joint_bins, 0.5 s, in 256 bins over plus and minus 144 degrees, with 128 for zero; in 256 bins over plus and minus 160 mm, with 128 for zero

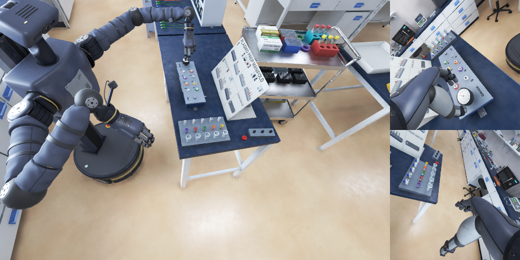R joints 105 53 -70 119 79 -97 62, 484 -200 1034, 0 0 -100, 100 0 0, 96, tips 15 -12 123, 21 106 124, 4 106 125, -13 107 122, -28 104 102. L joints 107 67 -100 59 129 -89 -76, 536 479 931, 1 0 -100, -33 94 0, 59, tips 16 -9 125, 24 -83 126, 6 -83 125, -10 -41 61, -22 -40 55. Torso joints 543. Base. Camera 716 -493 1663, -2 51 -86, 98 19 9

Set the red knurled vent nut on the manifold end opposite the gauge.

128 128 128 128 128 128 128 255 128 128 128 128 128 128 128 128 128 128 128 128 128 128 128 128 128 128 128 128 128 128 156 128 128 128 128 128 128 128 128 128 128 129 132 129 129 131 128 128 128 128
